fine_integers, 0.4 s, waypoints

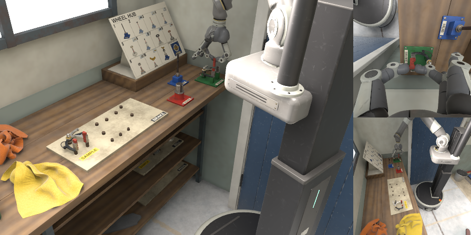R 592 -227 134, 3 1 -100, 95 30 3, 9, tips 0 -18 157, 30 103 173, 0 14 159, -30 95 176. Base. Camera -490 849 768, 66 -52 -54, -61 -80 2
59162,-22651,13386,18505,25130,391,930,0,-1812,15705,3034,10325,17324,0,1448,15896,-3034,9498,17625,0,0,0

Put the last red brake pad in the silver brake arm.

61360,-27365,11887,18442,25092,398,0,0,-1191,15418,3034,10817,16986,0,471,15408,-3034,9576,17575,3,0,-3
